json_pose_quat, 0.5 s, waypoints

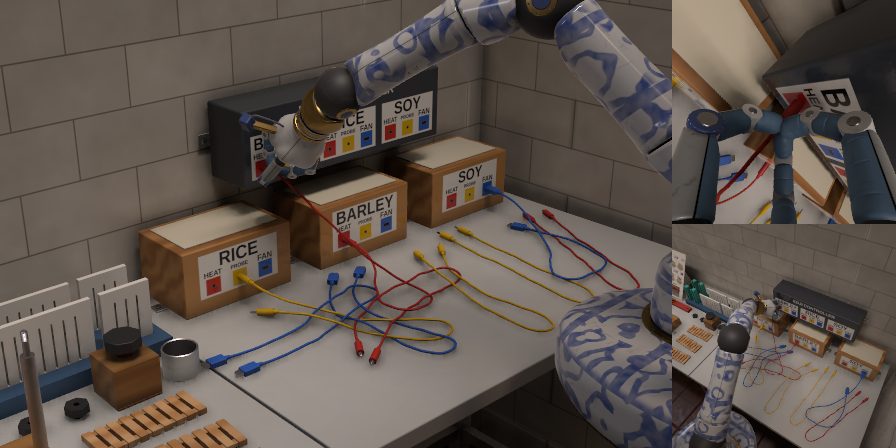R 745 187 1004, 74 -4 -67, 29 -88 37, 1, tips 0 -10 133, 4 2 130, -9 5 133. Base. Camera -499 1107 1548, 70 -60 -38, -65 -76 -1
{"arm": {"position": [0.745, 0.187, 1.004], "rotation": [0.113, 0.890, 0.212, 0.387], "gripper": 0.001, "thumb": [0.000, -0.010, 0.133], "index": [0.004, 0.002, 0.130], "middle": [-0.009, 0.005, 0.133]}, "base": [0.000, 0.000, 0.000]}

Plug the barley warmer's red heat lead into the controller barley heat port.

{"arm": {"position": [0.761, 0.186, 1.004], "rotation": [0.114, 0.890, 0.211, 0.389], "gripper": 0.000, "thumb": [0.000, 0.001, 0.126], "index": [-0.005, -0.003, 0.123], "middle": [0.005, -0.003, 0.122]}}
